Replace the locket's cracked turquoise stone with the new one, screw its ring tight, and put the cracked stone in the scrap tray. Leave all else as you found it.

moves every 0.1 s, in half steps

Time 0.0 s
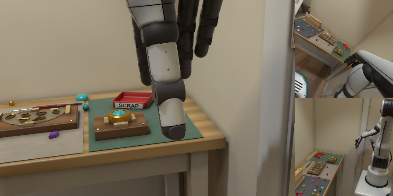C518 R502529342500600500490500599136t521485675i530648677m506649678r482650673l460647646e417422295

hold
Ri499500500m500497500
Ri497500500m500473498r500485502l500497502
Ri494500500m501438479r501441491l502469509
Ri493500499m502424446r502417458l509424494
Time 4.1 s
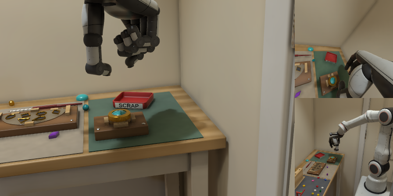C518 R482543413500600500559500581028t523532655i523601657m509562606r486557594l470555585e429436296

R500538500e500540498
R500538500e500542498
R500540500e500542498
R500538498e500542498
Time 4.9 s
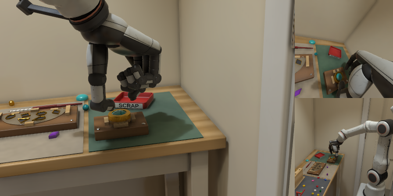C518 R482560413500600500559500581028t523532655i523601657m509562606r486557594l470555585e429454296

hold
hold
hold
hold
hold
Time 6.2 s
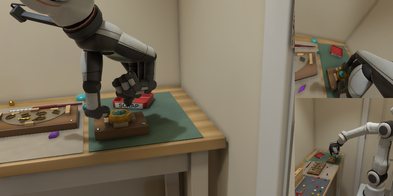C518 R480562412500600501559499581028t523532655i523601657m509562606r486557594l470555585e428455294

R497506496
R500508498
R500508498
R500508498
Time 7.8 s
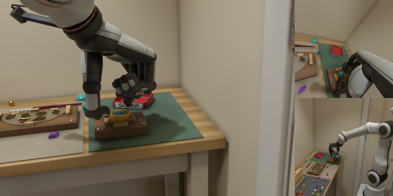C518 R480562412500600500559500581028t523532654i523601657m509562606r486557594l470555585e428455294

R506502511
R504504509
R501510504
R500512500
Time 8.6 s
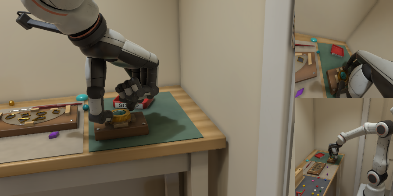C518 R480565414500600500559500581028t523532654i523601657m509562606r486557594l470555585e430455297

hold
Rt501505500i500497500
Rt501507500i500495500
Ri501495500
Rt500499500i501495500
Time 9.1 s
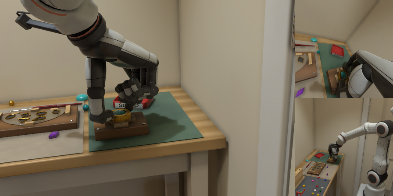C518 R480565414500600500559500581021t524537655i524597657m509562606r486557594l470555585e430455297

Rt500500499i500498499m500500499l500500499
Rt500503499i500496498m500500497r500500497l500500498
Rt500505499m500500496r500500496l501501497
R502500500500496500500m500500496l501501497
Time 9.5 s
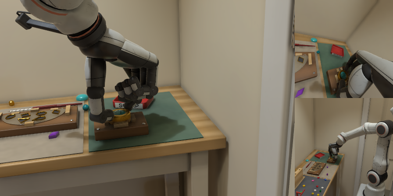C518 R480565414500600500559500581021t524536654i524595656m509562603r486557592l470556583e430455297

R500500500500492500500m500500497r500501497l501501497
R500500498500482500500m500500498
R500502498500472500500t500504499m500500498
R500502500500468500500i500496499r499501499l500500499
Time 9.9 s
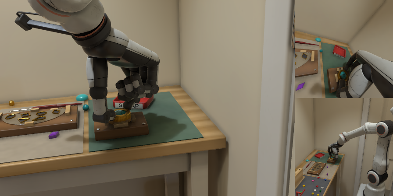C518 R481565414501600500548499588020t524537654i524596656m509562600r486558589l470557580e430455297

R498502500498468500500
R498502500500468502500t500505499i501495499m500500498r500501498l500500498
R498502500500466502500
R500502500500464502500t500506498i501493498m500500497r500501497l500500498
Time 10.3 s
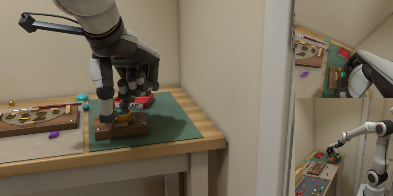C518 R481565414501600500525500597020t525537655i524596656m509562598r486559587l470557579e431455299

R500502500500462502500
R500502500500462500500t499508498i501492498m500501498r499501498l500501498
R498502500500464500500
R500502500500470502500t499509497i501491497m500501498r500500498l501501498
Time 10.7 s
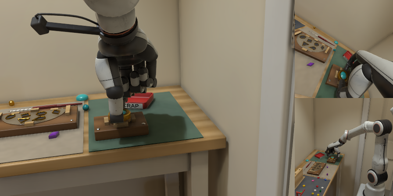C518 R481565414501600500497500600021t524537655i524595657m509563595r485560585l469558576e434456303

R500502498
Rt501511496i502490496m500500497r500501498l501501498
hold
Rt501512496i502489496m500500498r500501498
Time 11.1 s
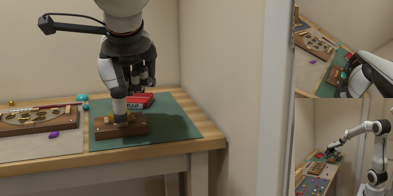C518 R481565414500600501491499600021t524537655i524595657m509563592r486560582l470559574e435456305

Rt501507498i501494498r500500499
R500500498t500501500i500499500m500500501r500499501l500500501
Rt500499500i500501500
R500498498t500498500i500502500r500500501
R500496498500498500500t499497500i499503500
R500496500t499496500i499503500
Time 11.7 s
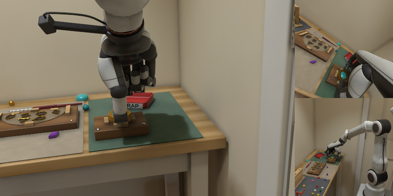C518 R481564414500600501490499600024t523535655i524598657m509563593r486560583l469559575e435456304

R500494500i499504500m500499505r500499503l501498503
R498490500t500498500m500499508l501497504
R499488496i500501500m500500508l500499503
R502492491m500500507r500500503l500500502
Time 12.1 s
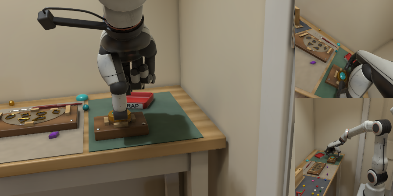C518 R481563414500600501490499600028t523532655i523601657m509562601r486559586l469557579e435456304

R504496487l500500502
R504500487m500500503r500500503l500500502
R502504489r500500503l500500502
R501508494m500500501l501500502
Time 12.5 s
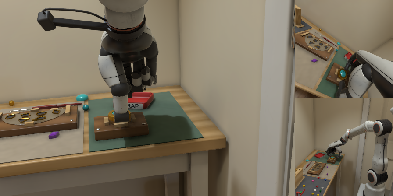C518 R481563412500600501490499600028t523532655i523601657m509562605r486559590l469556581e434455303

R500508498r500500503l501500502
Rr500499502l501500502
hold
R500504498r500499501l500499501
Rr500499501l500499501
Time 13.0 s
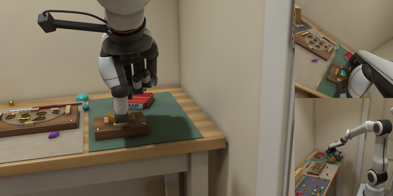C518 R481563412500600501490499600028t523532655i523600656m509562605r486558593l470556584e434455303

R495504495i500501501
R484504489
R478504482
R482506471
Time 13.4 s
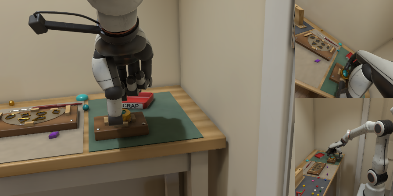C518 R478563409500600501491499600028t523532655i523601656m509562605r486557594l469555584e432455300

R493506467
R508504466
R521504473i499501501
R531506482
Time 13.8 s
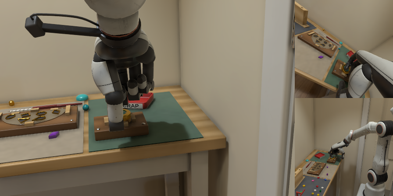C518 R481563403500600502490498600028t523532655i523601656m509562605r486557594l469555584e430455297

R536506495i499501501
R533504510
R527504521
R514504530
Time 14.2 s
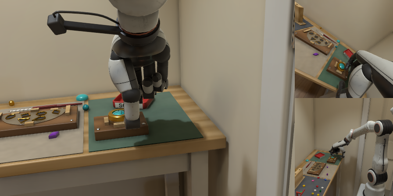C518 R487563406499600501490499600027t523532655i523600656m509562605r486557594l469555584e433455301

R503504534
R490504533i499502502
R478504525i499503502
R468504514
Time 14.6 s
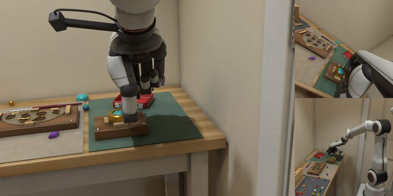C518 R484563412500600501490499600027t523532655i524599656m509562605r486557594l469555584e436456304

R465504501
R465504489i499504503
R473504477
R482506469i499503502
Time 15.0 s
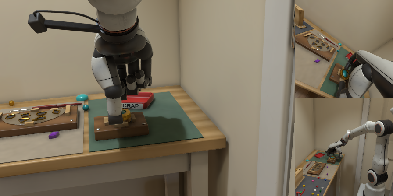C518 R478563409500600502491498600029t523532655i523602657m509562605r486557594l469555584e432455300

R495508464
R509508464
R523508471
R533506483i499500501
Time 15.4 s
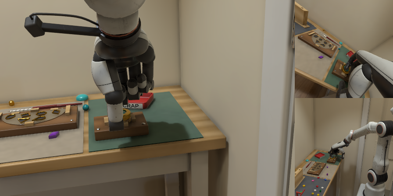C518 R481563403500600502490498599028t523532655i523602657m509562605r486557594l469555584e429455297

R536506497
R533506510i499501501
R525506522
R516506529
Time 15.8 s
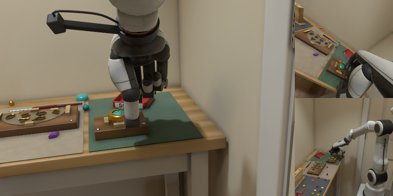C518 R487563406499600501490498600028t523532655i523601656m509562605r486557594l469555584e433455301

R504506532
R490504533
R478504525
R468504514
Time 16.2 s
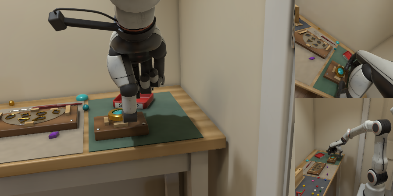C518 R484563412500600501490499600027t523532655i523600656m509562605r486557594l469555584e436456304

R466504503
R465504489i499503502
R473506477i499503502
R484506469i499503502
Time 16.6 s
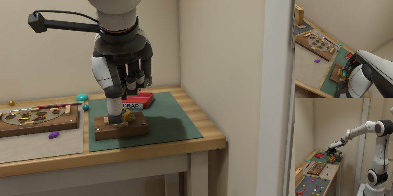C518 R478563409500600502491498600028t523532655i523602656m509562605r486557594l469555584e432455300

R495506464
R510508466
R523508471i499500501
R531508482
